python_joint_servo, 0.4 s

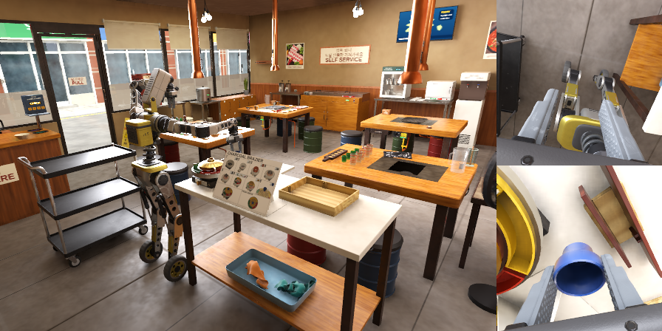R joints 67 89 -68 100 76 -97 -61, 345 -540 185, -8 -26 -96, 95 -33 1, 47. L joints -25 144 67 105 143 -97 61, 313 139 455, 0 0 -100, 0 -100 0, 46. Torso joints 475. Base. Camera -1112 -1986 798, 69 64 -33, 67 -74 -3
right.servo_j([1.176, 1.555, -1.180, 1.739, 1.321, -1.691, -1.069])
right.gripper.move(0.047)
left.servo_j([-0.443, 2.512, 1.168, 1.827, 2.487, -1.693, 1.070])
left.gripper.move(0.046)
torso.move(0.475)
base.move(0.000, 0.000, 0.000)

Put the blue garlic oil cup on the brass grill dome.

right.servo_j([1.286, 1.788, -1.219, 2.054, 1.552, -1.852, -0.413])
right.gripper.move(0.038)
left.servo_j([-0.442, 2.512, 1.169, 1.827, 2.488, -1.693, 1.071])
